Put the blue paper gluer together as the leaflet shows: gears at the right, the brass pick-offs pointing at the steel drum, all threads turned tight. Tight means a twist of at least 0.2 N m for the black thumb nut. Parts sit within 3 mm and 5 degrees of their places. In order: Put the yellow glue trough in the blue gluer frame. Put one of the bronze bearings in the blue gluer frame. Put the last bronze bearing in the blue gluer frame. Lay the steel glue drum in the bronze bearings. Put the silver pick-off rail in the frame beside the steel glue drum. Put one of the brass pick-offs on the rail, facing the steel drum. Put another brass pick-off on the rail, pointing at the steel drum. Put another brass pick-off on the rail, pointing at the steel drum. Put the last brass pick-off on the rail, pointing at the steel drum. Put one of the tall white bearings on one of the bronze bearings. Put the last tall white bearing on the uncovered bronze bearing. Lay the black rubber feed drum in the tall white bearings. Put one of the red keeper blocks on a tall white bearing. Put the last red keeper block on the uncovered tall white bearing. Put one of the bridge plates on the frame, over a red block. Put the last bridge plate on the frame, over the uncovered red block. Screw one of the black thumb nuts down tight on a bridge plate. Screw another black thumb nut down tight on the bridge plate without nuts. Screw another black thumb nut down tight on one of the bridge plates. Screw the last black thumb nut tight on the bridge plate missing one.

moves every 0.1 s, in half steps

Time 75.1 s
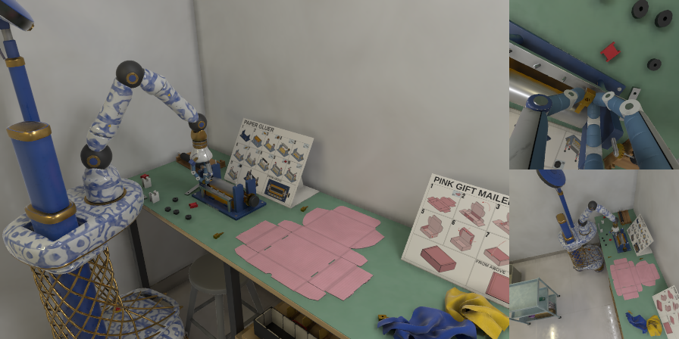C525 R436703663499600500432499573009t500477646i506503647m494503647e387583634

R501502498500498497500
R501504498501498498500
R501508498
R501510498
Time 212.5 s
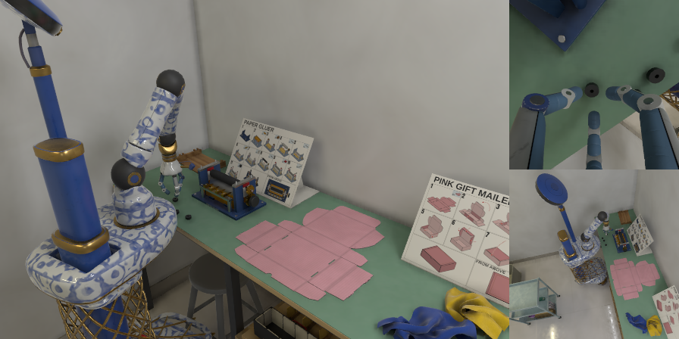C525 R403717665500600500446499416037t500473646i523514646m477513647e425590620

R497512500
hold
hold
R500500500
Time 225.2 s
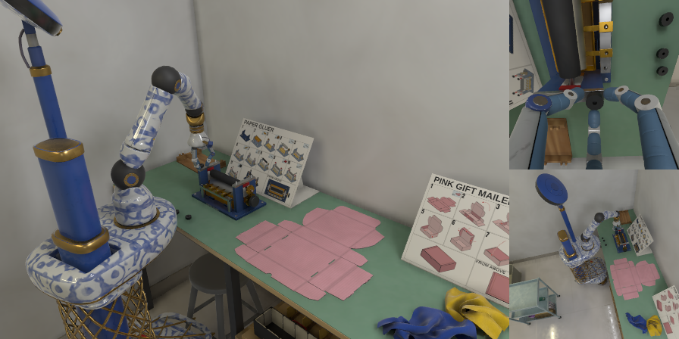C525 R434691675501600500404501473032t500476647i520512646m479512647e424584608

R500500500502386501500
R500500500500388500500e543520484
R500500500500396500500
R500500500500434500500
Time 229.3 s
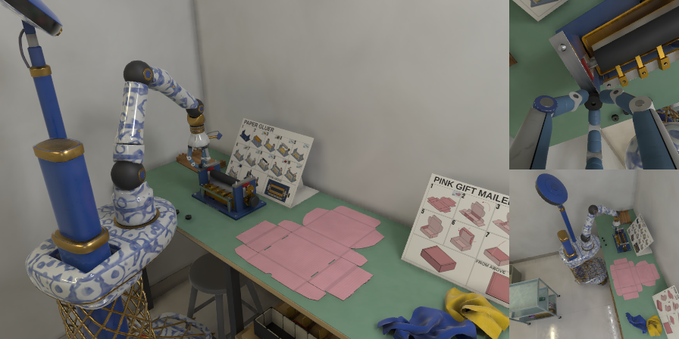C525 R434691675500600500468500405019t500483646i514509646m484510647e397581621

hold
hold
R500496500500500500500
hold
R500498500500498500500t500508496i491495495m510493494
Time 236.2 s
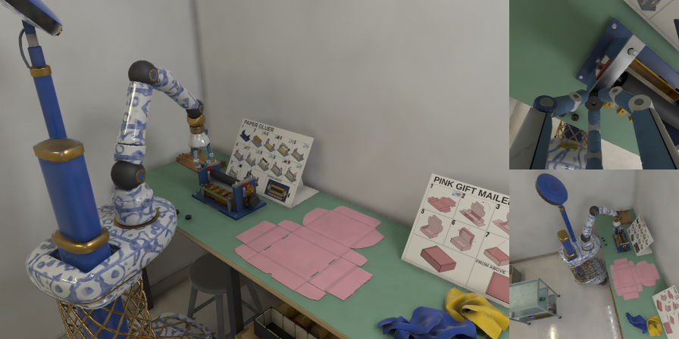C525 R434692676500600500566500425019t500483646i516506646m484509646e402581619

R501498498498614499500t500511495i486497494m512491493
R501498498500614500500
R501496498501616498500e488500503
R500496497498608499500
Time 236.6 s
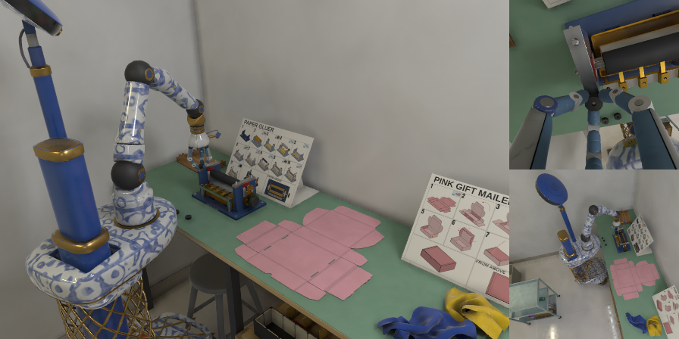C525 R434692676500600500497500400019t500483646i515507646m483509647e399581620

R500498497498568499500m514492493
R500498500
Rt500509496i489497495m513493494
Rt500507497i491498496m510494495
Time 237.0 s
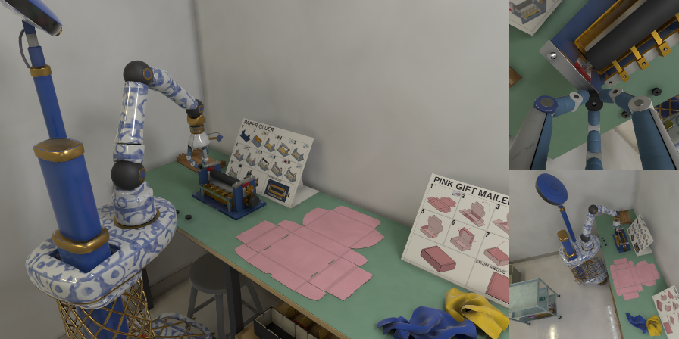C525 R434692675500600500457500410019t500484646i515507646m483510647e397581621

R498496499500498500500t500505498i493498497m508495496
R498498499500490500500t500502499i498499499m503498499
R500498500500476500500t500500499i500500499m499500500
R500498500500456500500t500499500i501500500m499501500
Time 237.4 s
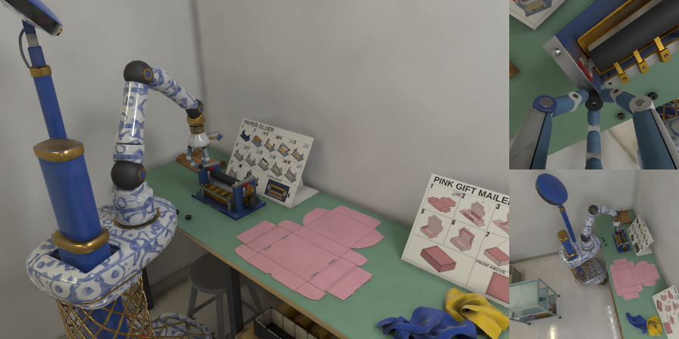C525 R434692676500600500469500405022t500482646i516508646m481509647e398581621

R498498499500438500500t500498500i501501500m499501500
R498500499500416500500t500498500i502501500m499502500
R501500498500398500500t500496500i504503500m497503500
R501500498499390502500t500496500m498502500
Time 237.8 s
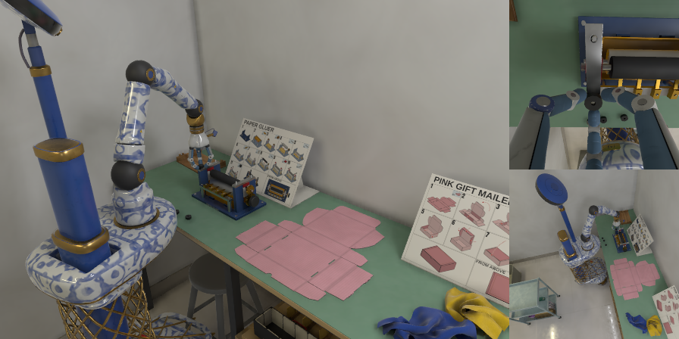C525 R434692675501600500534500406028t500479647i519510646m480512647e400581619

R500500500499388502500m499501499
R500500500502386501500
R500500500502386501500i501501500
R500500500499388502500
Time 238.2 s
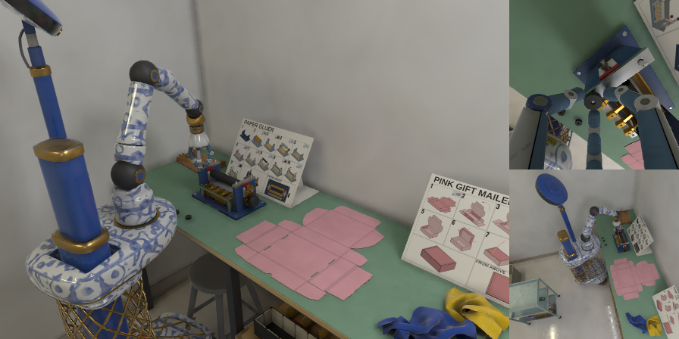C525 R434692675501600500593499464031t500476647i520512646m479512646e404581618

R500500500499388502500
R500500500500388500500
R500498500500388500500
R500498500500388500500
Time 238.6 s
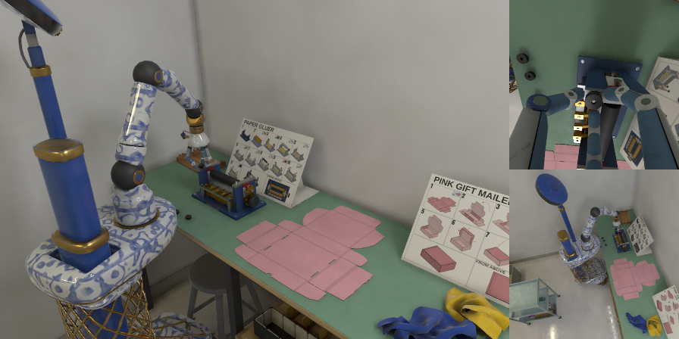C525 R434691675501600500589499545032t500476647i521512646m479512646e407581616

R500500500500388503500
R500500500499388502500
R500500500500388500500
R500500500500388500500e527504487
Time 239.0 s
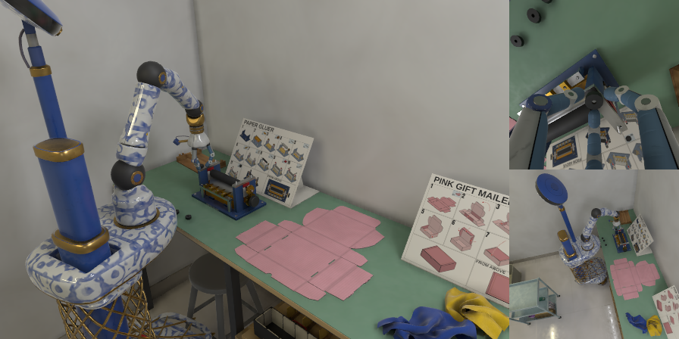C525 R434692675501600500526500597032t500476647i521512646m479512646e411581614

R500500500500388500500
R500500500499386502500
R498500499499386502500
R500500500500388500500
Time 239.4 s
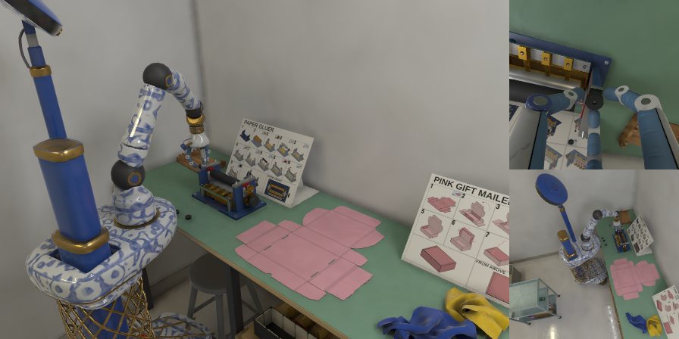C525 R434692675501600500445501584032t500476647i521512646m479512646e416582612

R501500498502388501500
R498500499502388501500
R500500500500388500500
R500500500500388500500
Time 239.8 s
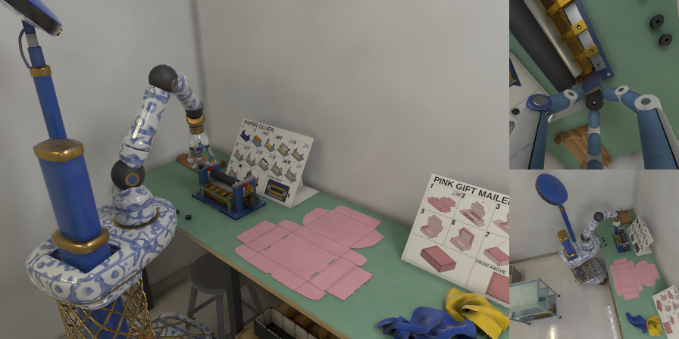C525 R434692675501600500401501515032t500476647i521512646m479512646e421583609

R500500500500388500500
R501498498500388500500
R500500500500388500500
R500500500500388500500
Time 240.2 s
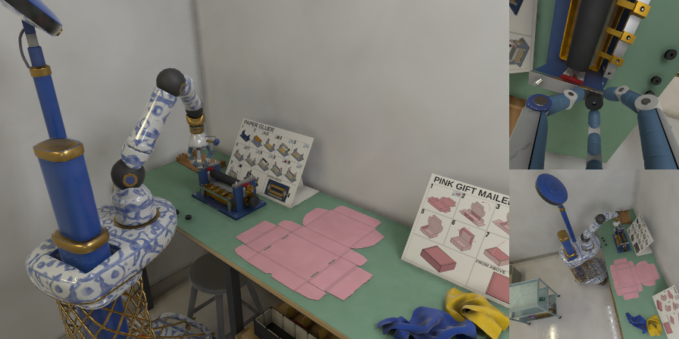C525 R434692675501600500423501436032t500476647i521512646m479512646e428586607

R500500500500394500500
R500500500502434501500
R500500500502476501500
R500500500500496500500
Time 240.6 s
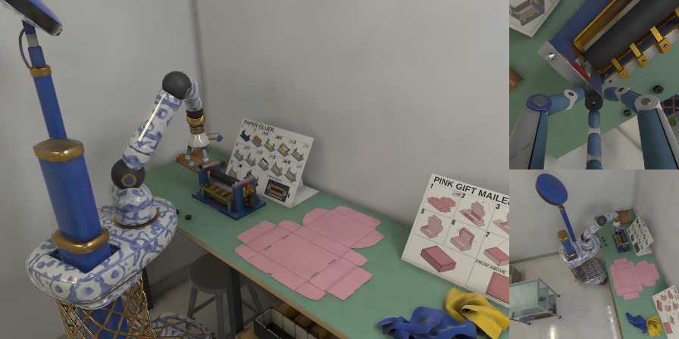C525 R434692675500600501455501411032t500476647i521512646m479512646e432588605

hold
R500498500500504500500t500503500i498499500m502499500
R500498500500510500500t500505500i496498500m504498500
R500498500500518500500t500505500
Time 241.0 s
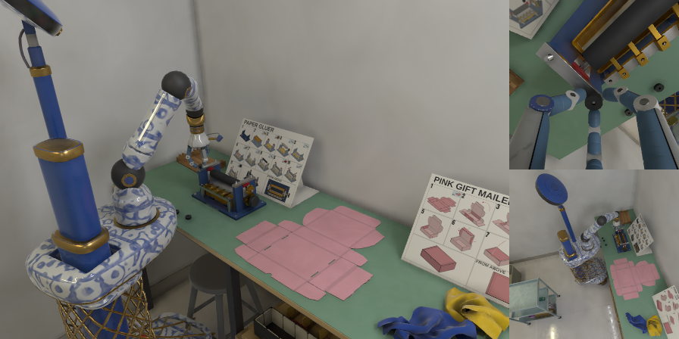C525 R434691675500600500450501413026t500480647i519511647m482511646e432588605

R499500502500530500500t500505500i496498500m504498500
R500500500497544500500t500505500i496498500m504497500
R500500500497572500500t500501500i496497500m499499500
R500500500500600500500t500503499i498499499m502498499e474486509
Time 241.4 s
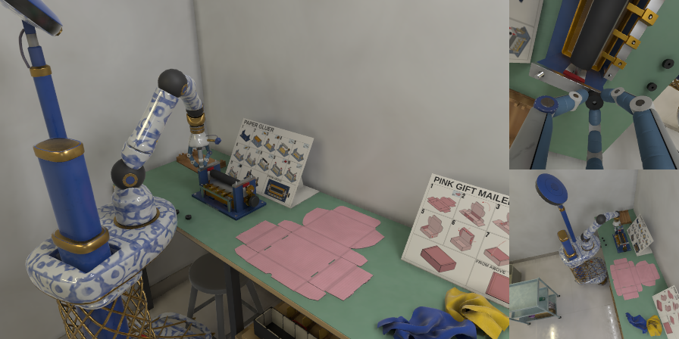C525 R434691676500600500418500443022t500482647i517509647m483511647e429587607

R498500499500612500500t500507497i493496496m507494496
R500500500498614499500t500511495i487494493m513492493
R500500500498616499500t500512494i486493493m514492493
R500498500500616500500
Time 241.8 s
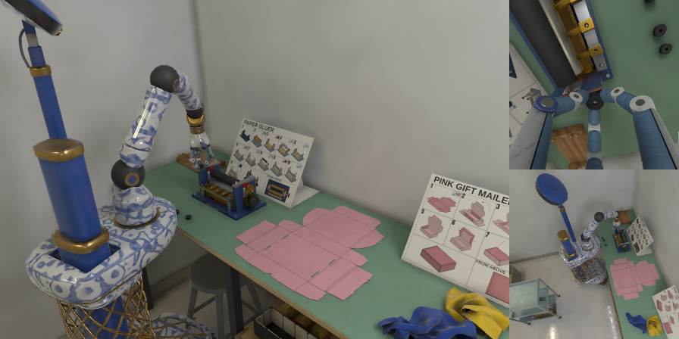C525 R434692676500600500403500524019t500483647i516508646m485509646e422584609

R500498500500614500500
R498498499498614499500
R498498499498616499500
R500498500500614500500
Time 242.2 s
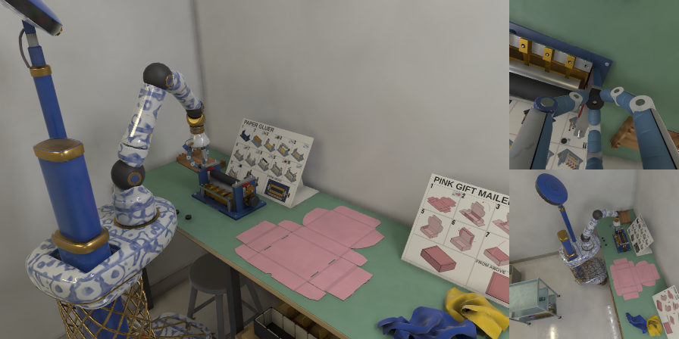C525 R434692675500600500455500589019t500483646i516508646m485510646e416582612

R500498500500614500500
R500498500500616500500i485494493m512493494
R499498502500616497500
R499498502500614497500
